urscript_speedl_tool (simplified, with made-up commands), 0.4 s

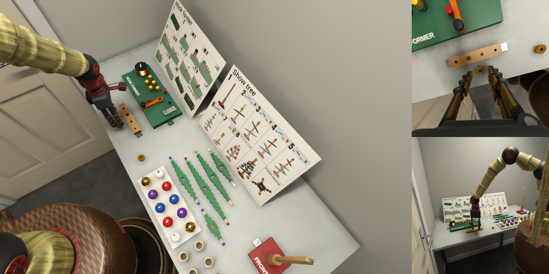R -358 811 505, 1 100 0, 32 -1 -95, 42. Base. Camera 877, 1 89 46, 100 -1 0

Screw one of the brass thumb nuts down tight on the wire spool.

speedl(in_tool([-0.002, -0.002, 0.021, 0.00, 0.00, 0.00]), a=5)
rq_move(174)
set_base([0.000, 0.000, 0.000])
